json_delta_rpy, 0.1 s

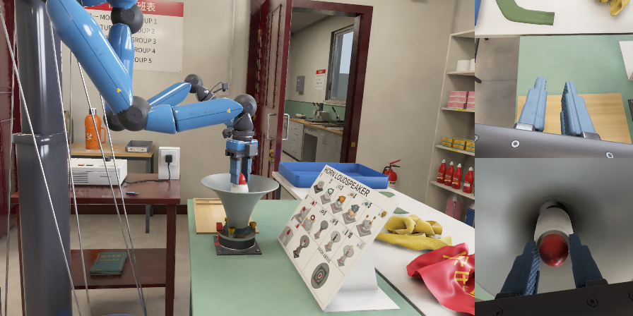R 540 -11 224, 0 0 -100, 62 79 0, 38. L 462 351 354, 70 14 -70, 9 -99 -11, 22. Base. Camera 641 -1115 493, -10 98 -18, 99 11 5

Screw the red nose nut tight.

{"right": {"position": {"x": -0.1, "y": 0.0, "z": 0.7}, "rotation": {"roll": 0.0, "pitch": 0.0, "yaw": 11.8}}}
